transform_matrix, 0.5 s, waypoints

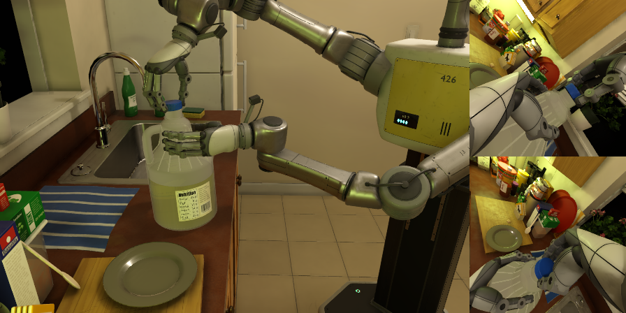R 683 -377 315, 0 0 -100, 100 -4 0, 39, tips 13 17 134, 25 71 135, 7 73 136, -11 66 131. L 669 -370 244, 41 -91 0, -91 -41 -1, 74, tips 12 -8 134, 25 -97 135, 7 -100 135, -10 -103 131. Camera 1151 361 576, -61 -67 -42, -74 68 -1
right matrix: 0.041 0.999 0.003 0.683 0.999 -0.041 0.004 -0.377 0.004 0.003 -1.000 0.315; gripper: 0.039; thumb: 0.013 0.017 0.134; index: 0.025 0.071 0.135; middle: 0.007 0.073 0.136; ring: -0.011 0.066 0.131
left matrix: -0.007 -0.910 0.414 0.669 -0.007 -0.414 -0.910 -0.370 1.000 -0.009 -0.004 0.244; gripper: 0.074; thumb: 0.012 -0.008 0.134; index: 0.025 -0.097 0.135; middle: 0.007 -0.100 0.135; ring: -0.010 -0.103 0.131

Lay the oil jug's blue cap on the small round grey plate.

right matrix: 0.323 0.946 0.003 0.753 0.946 -0.323 -0.002 -0.316 -0.001 0.003 -1.000 0.339; gripper: 0.024; thumb: 0.016 0.060 0.120; index: 0.022 0.047 0.125; middle: 0.006 0.058 0.130; ring: -0.011 0.067 0.131
left matrix: -0.003 -0.914 0.407 0.668 -0.001 -0.407 -0.914 -0.376 1.000 -0.003 0.000 0.241; gripper: 0.083; thumb: 0.011 -0.003 0.134; index: 0.025 -0.103 0.136; middle: 0.006 -0.106 0.135; ring: -0.011 -0.108 0.131
